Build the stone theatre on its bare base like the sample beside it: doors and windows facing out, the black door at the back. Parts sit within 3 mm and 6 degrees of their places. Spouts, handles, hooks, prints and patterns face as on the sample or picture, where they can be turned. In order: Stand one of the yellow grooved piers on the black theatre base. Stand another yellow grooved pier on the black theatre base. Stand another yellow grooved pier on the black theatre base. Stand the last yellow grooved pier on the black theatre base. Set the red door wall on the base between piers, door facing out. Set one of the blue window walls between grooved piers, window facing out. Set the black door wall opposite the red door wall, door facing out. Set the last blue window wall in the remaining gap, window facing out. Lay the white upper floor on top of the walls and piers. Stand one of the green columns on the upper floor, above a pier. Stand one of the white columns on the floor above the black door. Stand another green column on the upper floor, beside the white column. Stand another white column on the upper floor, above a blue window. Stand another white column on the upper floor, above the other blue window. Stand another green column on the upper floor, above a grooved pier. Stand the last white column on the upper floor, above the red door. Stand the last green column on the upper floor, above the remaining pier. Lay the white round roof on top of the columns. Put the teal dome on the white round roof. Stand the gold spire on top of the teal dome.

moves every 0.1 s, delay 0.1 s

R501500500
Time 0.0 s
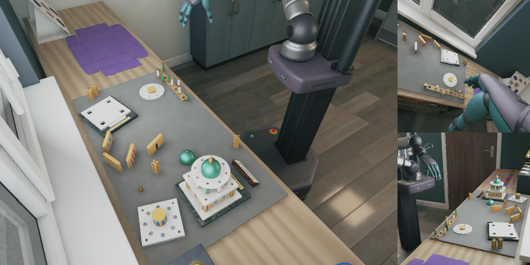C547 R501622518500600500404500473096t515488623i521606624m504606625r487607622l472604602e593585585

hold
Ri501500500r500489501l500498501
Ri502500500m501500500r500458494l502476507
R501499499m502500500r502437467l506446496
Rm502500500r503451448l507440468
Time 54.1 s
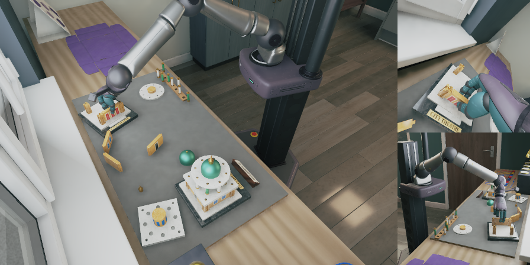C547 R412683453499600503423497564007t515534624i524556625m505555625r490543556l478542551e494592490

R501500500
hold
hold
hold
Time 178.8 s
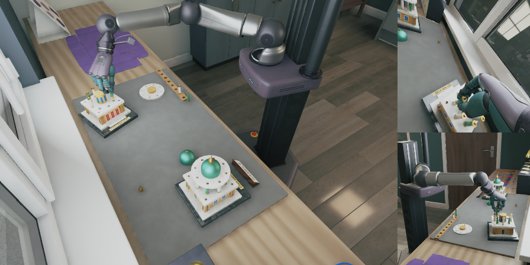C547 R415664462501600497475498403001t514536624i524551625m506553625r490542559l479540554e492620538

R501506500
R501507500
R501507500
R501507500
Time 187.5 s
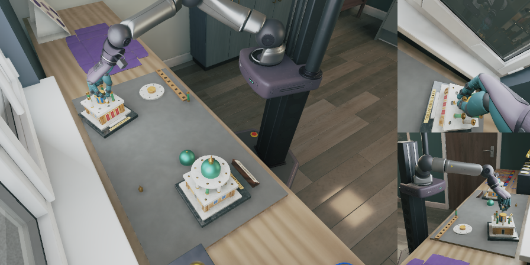C547 R412663453501600506410503457001t516537624i524552625m506555625r490542559l478540554e494599530

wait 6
R501499501
hold
hold
hold
hold
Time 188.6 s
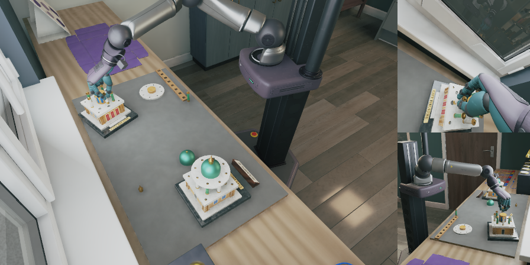C547 R412663453501600506410503457001t516537624i524552625m506555625r490542559l478540554e494599530

hold
R502501501499500501500
R502503501498500503500
R503505502497500504500
R503505501496500505500t499506498i500498499m500495497l501500499
R503506501
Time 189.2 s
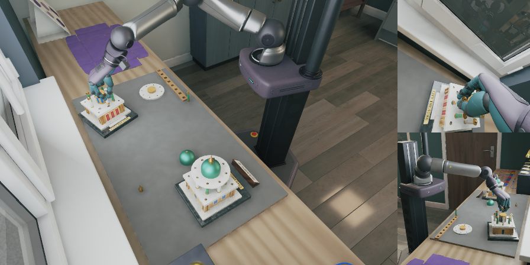C547 R412665453497600503410499457001t515537624i524551625m506555625r490542559l478540554e495599532

R503506501
R502507501
R501507501
R501506500
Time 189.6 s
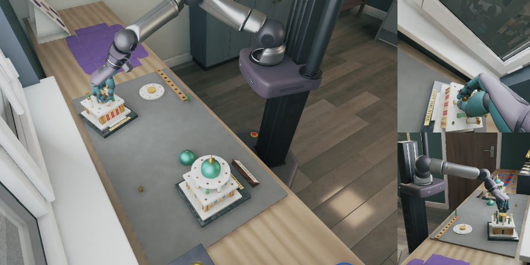C547 R412668453495600502410497457001t515537624i524551625m506555625r490542559l479540553e495600533

R501504500
hold
hold
Ri499499500m500496499
Rt499503499m500498499
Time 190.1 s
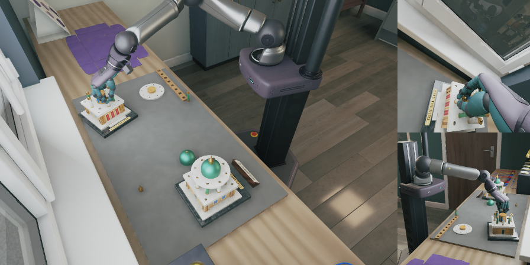C547 R412669453495600502410497457001t515537624i524551625m506555625r490542559l479540553e495600533

Rt500499500i500500499m500500499
R501500500500499500500t500497500i500502500m500502500
Rt500496500i501505500m500504500
Rt500490500i502513500m500511500r500500502l500500502
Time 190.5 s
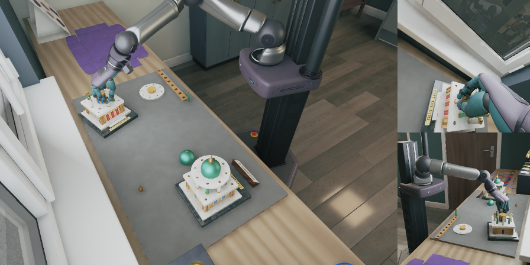C547 R413669453495600502410497456005t515535624i524553625m506557625r490542559l479540553e495600533

R501496500t500492500i500513500r500499504
R501484500t500495500i499509500m500506500r500499504
R503472501t500499500r500498503l500500502e505490502
R515467506500497500500r500499503e511487513
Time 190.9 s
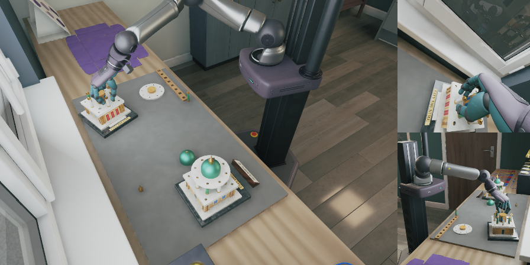C547 R413666453495600502410497456024t515527624i524566625m506566625r490541563l478540555e496599533

R530472513500492500500r500500502l500500502e517487526
R546483519500486499500r500500502e524490539
R555493523500482499500l500500501e528495546
R561501524500480498500l501500501e530502548
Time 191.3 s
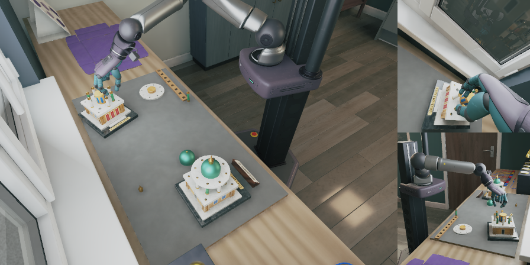C547 R423658457495600502415497447024t515527624i524566625m506566625r490540566l478540558e503594545

R563506524500480498500e531507548
R563508524500480498500e532511546
R563508524500480498500l500499501e534514545
R563508525500480498500e535518543
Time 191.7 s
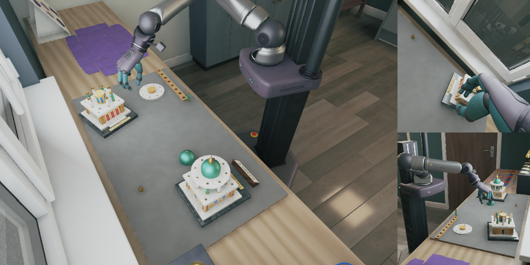C547 R446660467497600501431498427024t515527624i524566625m506566625r490540566l479540559e514597561

R563508525500480498500e536521540
R563508524500479498500e537524538
R563509524500479498500e539526536
R562512524500480498500e540529534
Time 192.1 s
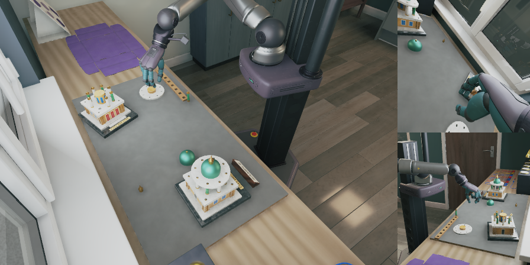C547 R466663475498600501450500413024t515527624i524566625m506566625r490540566l478539559e527604574

R560516523499481498500e540531530
R555524521499482498500e537533526
R548532518499484498500e532532520
R534535512500489499500e521528513
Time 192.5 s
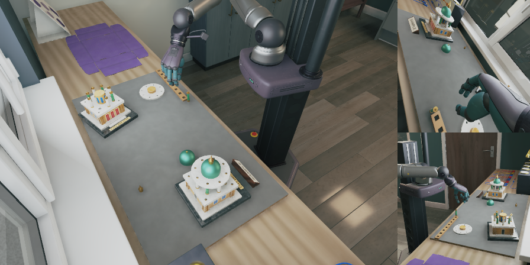C547 R483669482499600500467500405024t515527624i524566625m506566625r490540566l478539559e540614583

R520533506500494499500
R509522502
hold
R501504500
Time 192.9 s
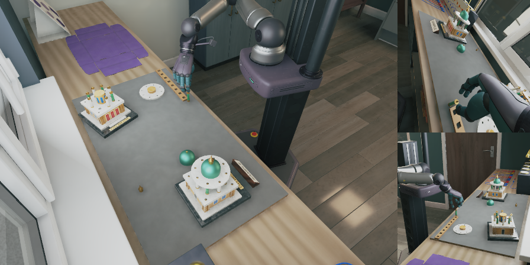C547 R490679484500600500475500403024t515527624i524566625m506566625r490540566l478539559e542620585

R501501500
hold
hold
R501509500t500505500i500496500m500496500
R500518500
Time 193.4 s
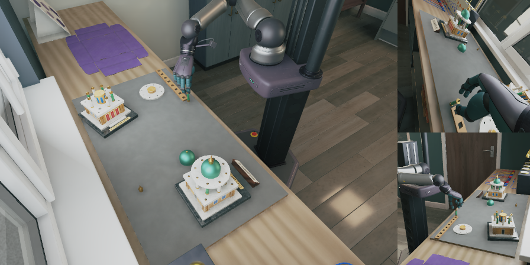C547 R490679484500600500475500403024t515527624i524566625m506566625r490540566l478539559e542620585

R500522500t500505500i500496500m500496500
R500519500t500504500i500496500m500496500e498509500
R501512500t500504500i500496500m500496500e500508501
Rt500504500i500495500m500496500
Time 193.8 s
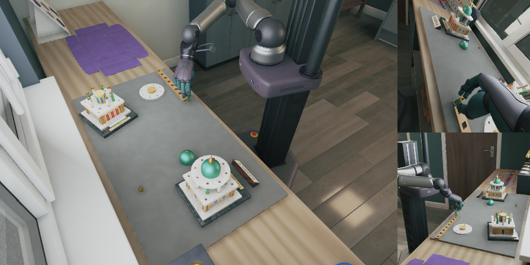C547 R490686485500600500475500403012t515533624i524561625m506561625r490540566l478539559e542623585

Rt500504500i500495500m500496500
Rt500504500i500495500m500496500
Rt500504500i500495500m500495500
Rt499500500m500501500
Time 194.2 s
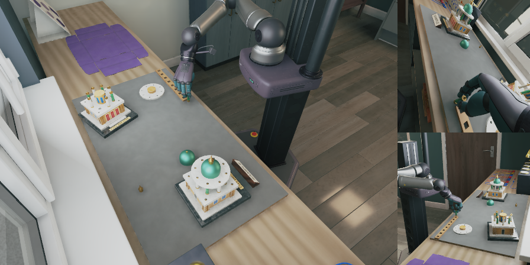C547 R490687485500600500474500403004t515537625i524555626m506556625r490540566l478539559e542623585

Rt500505498i499498499m500499499r500500499
Rt500507497m500498498r500500497l501500497
Rt501507498m500496499
Rt501505499i499497499r500500497
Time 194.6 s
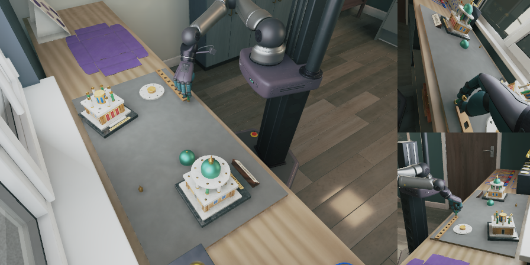C547 R490687485500600500474500403002t515538624i524555626m506556625r490540564l479539558e542623585

Rr500500497l500501498
Rr500501498
hold
Rt501506498r500501498l500500499
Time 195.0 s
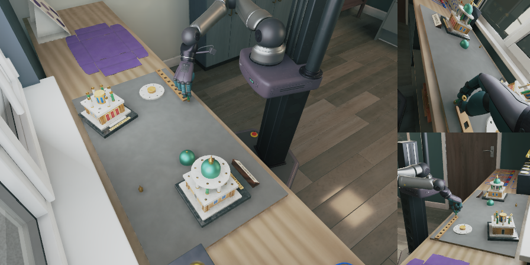C547 R490687485500600500474500403002t515538625i524554626m507556626r490540561l478540555e542623585

R500500499
Rr500501498
Rt500506498
hold
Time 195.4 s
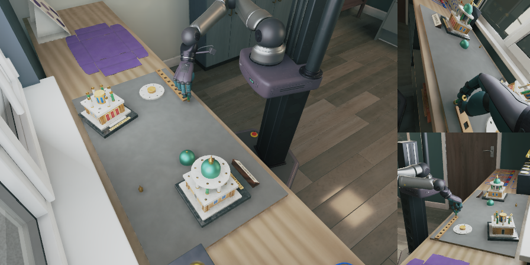C547 R490687484500600500475500403002t515538624i524554626m507556626r490541559l478540554e541623585

hold
R501491500
R501479500
R501464500e504485500
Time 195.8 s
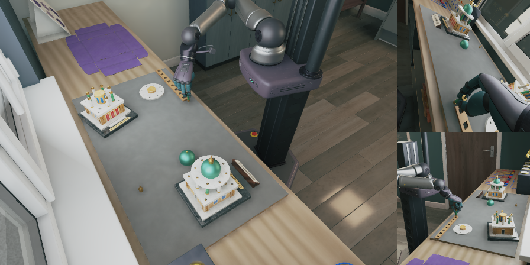C547 R490684484500600500474500403002t515538624i524554626m507556626r490541559l478540554e542622585

R500452499e504482500
R499443499e503478498
R497438498e500475496
R489438495500501500500e492474492
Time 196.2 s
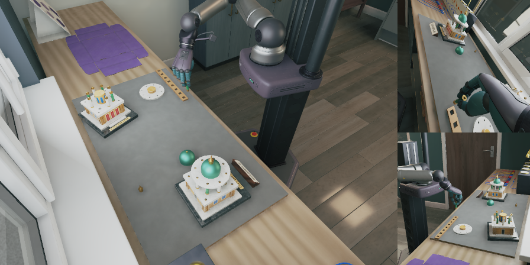C547 R489667484500600500474500403002t515538624i524554626m507556626r490541559l478540554e543615585

R480442491500502500500
R467451485500504500500
R456463481499505501500
R447476478499506501500e459485474
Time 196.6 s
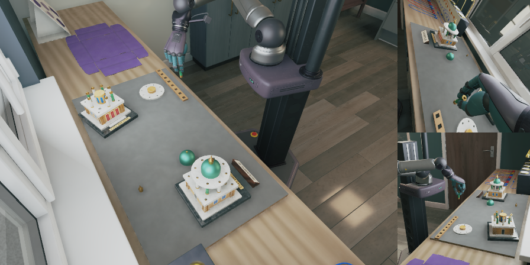C547 R477649479500600500470499405002t515538624i524554626m507556626r490541559l478540554e536605579

R443487476499507501500e457490472
R441495476499507501500e456495470
R440498475499507501500m499496498l501501499e458496468
R440500476499507501500e459499466
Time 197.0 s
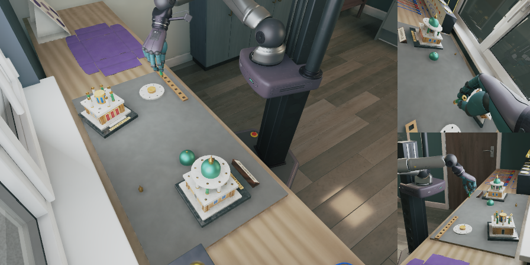C547 R457646471500600498463498407002t515538624i524554626m506555625r490541559l479541554e521603569

R440500476499507502500e461500464
R440500476499507502500e463502463
R440500476499508502500e464503461
R440500476499508501500e465505458
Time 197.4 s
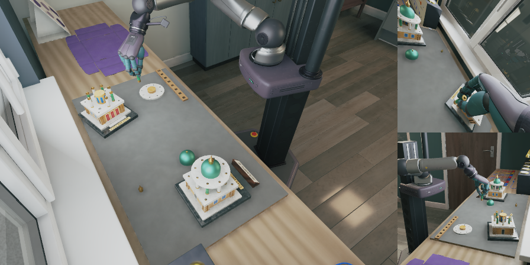C547 R439646464499600497456497410001t515538624i524554626m506555625r490541559l479541553e508603557

R440500476499507502500e466506455
R441503476499507502500e468510454
R442507476499507502500e469512451
R445519478500507501500e473517452
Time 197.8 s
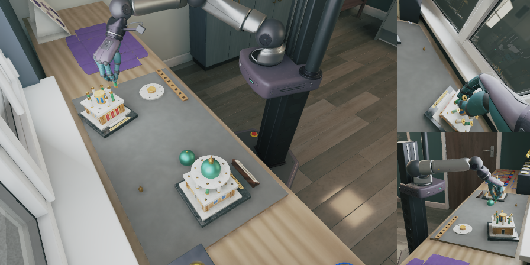C547 R419647455498600496449495414001t515538624i524554626m506555625r490541559l479541553e497606541

R451529481500506501500e477522456
R465537487500504501500e484523469
R479539493500503501500e489524482
R491532498
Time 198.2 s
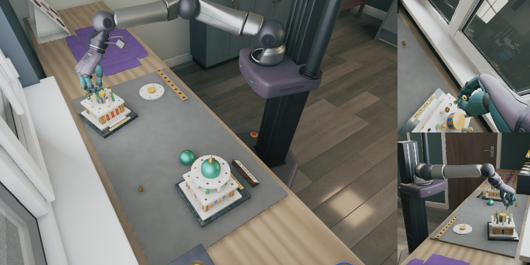C547 R405658450497600496444495417001t515538624i524554626m506555625r490541559l479541553e490613529

R497522500
hold
hold
R501501500
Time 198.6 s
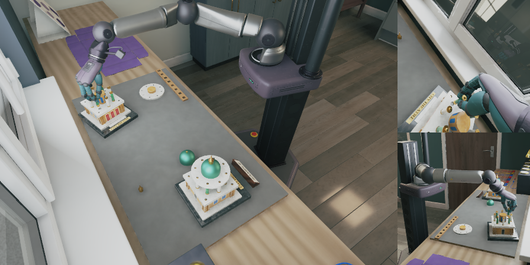C547 R404663450497600496444495418001t515538624i524554626m506555625r490541559l479541553e490616529

hold
hold
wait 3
R502498500
R502498501t500505499
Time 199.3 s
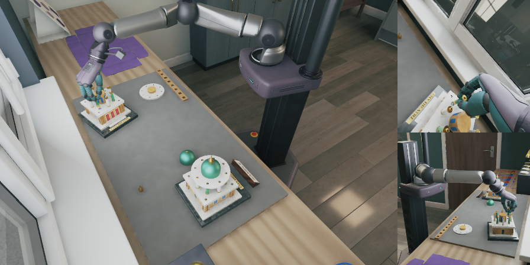C547 R404664450497600496444495418001t515538624i524554626m506555625r490541559l479541553e490616529

hold
hold
hold
hold
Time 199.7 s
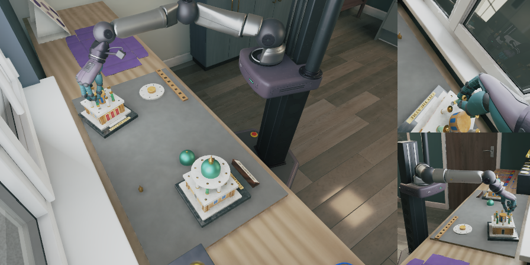C547 R404664450497600496444495418001t515538625i524554625m506555625r490541559l479541553e490616529

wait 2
R501500500
R501503500500500499500
R502505500501500498500
R502506500
R502506500
R501507500500500499500
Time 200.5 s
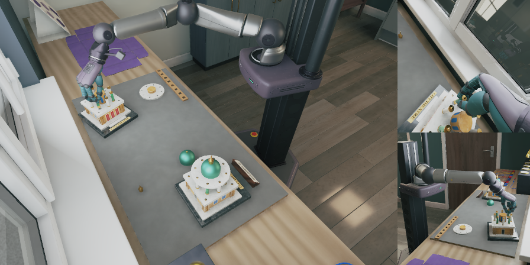C547 R405666450499600497444497418001t515538625i524554625m506555625r490541559l479541553e490617529

R501507500
R501507500
R501505501
R501503501
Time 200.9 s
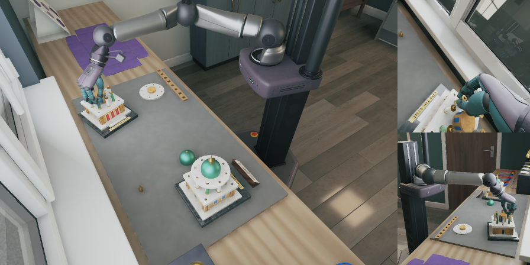C547 R405668450499600497444497418001t515538625i524554625m506555625r490541559l479541553e489618528

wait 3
Rt499504499m500497499
Rt500502500i500499500m500499500
R501500500500499500500t500499500i500501500m500501500
Rt500497500i500503500m500503500
